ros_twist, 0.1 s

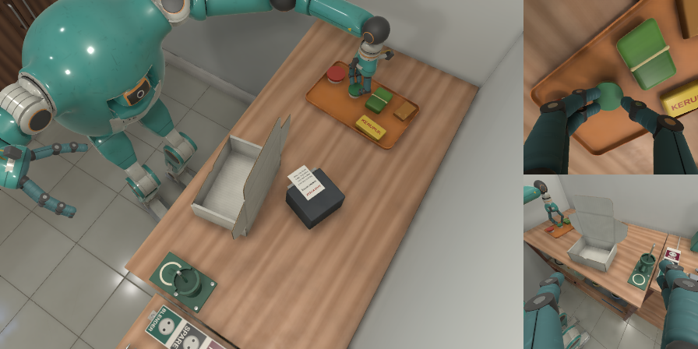R 362 -278 1125, 62 57 -53, 68 -74 0, 126, tips 0 -75 146, 12 74 147, -12 74 147. L 578 519 852, 0 1 -100, 83 -56 -1, 27, tips 0 22 145, 12 -21 147, -12 -22 146. Base. Camera 908 -279 1904, -30 31 -90, 74 67 -1

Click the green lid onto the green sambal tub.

right_twist: {linear: {x: 0.000, y: 0.000, z: 0.000}, angular: {x: 0.00, y: 0.00, z: 0.00}}
right_gripper: {position: 0.126}
right_thumb: {thumb_x: 0.000, thumb_y: 0.000, thumb_z: 0.000}
right_index: {index_x: 0.000, index_y: 0.000, index_z: 0.000}
right_middle: {middle_x: 0.000, middle_y: 0.000, middle_z: 0.000}
left_twist: {linear: {x: 0.000, y: 0.000, z: 0.000}, angular: {x: 0.00, y: 0.00, z: 0.00}}
left_gripper: {position: 0.022}
left_thumb: {thumb_x: 0.000, thumb_y: 0.014, thumb_z: 0.010}
left_index: {index_x: 0.000, index_y: 0.016, index_z: 0.010}
left_middle: {middle_x: 0.000, middle_y: 0.003, middle_z: 0.010}
cmd_vel: {linear: {x: 0.000, y: 0.000}, angular: {z: 0.00}}
